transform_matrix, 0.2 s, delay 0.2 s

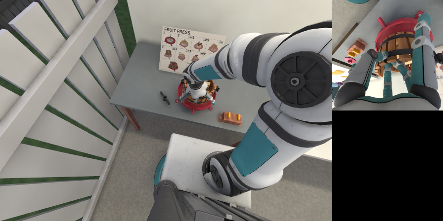R 431 124 185, 22 -22 -95, 97 0 23, 4, tips 0 -10 145, 95 -31 143, 6 9 145, -6 9 145, -89 -29 145. Base. Camera 1 202 843, 41 10 -91, 24 -97 0
matrix: 0.047 0.974 0.221 0.431 0.975 0.004 -0.224 0.124 -0.219 0.226 -0.949 0.185; gripper: 0.004; thumb: 0.000 -0.010 0.145; index: 0.095 -0.031 0.143; middle: 0.006 0.009 0.145; ring: -0.006 0.009 0.145; little: -0.089 -0.029 0.145
base: 0.000 0.000 0.000

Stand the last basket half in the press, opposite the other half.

matrix: 0.047 0.973 0.226 0.433 0.975 0.004 -0.222 0.123 -0.217 0.230 -0.949 0.178; gripper: 0.015; thumb: 0.000 0.018 0.123; index: 0.100 -0.033 0.139; middle: -0.008 -0.012 0.126; ring: 0.006 -0.014 0.126; little: -0.090 -0.029 0.145
